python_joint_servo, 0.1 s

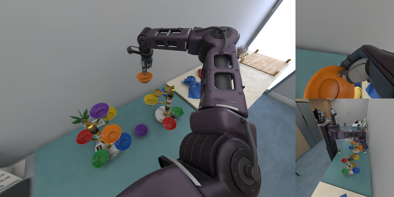R joints 119 55 -123 87 90 -74 64, 533 -323 359, -26 18 -95, 78 -53 -32, 0, tips 12 36 104, 19 46 105, 5 44 105, -9 35 47, -18 35 43. Torso joints 731. Base. Head -36 49. Camera 114 -48 709, 53 -38 -76, -58 -81 0
arm.servo_j([2.078, 0.960, -2.143, 1.515, 1.575, -1.293, 1.109])
arm.gripper.move(0.000)
arm.move_thumb(0.012, 0.036, 0.104)
arm.move_index(0.019, 0.046, 0.105)
arm.move_middle(0.005, 0.044, 0.105)
arm.move_ring(-0.009, 0.035, 0.047)
arm.move_little(-0.018, 0.035, 0.043)
torso.move(0.731)
base.move(0.000, 0.000, 0.000)
head.move(-0.620, 0.860)

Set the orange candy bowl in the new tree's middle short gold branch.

arm.servo_j([2.086, 1.048, -2.112, 1.438, 1.640, -1.268, 0.659])
arm.move_thumb(0.017, 0.067, 0.084)
arm.move_index(0.016, 0.028, 0.096)
arm.move_middle(0.003, 0.029, 0.095)
head.move(-0.619, 0.860)
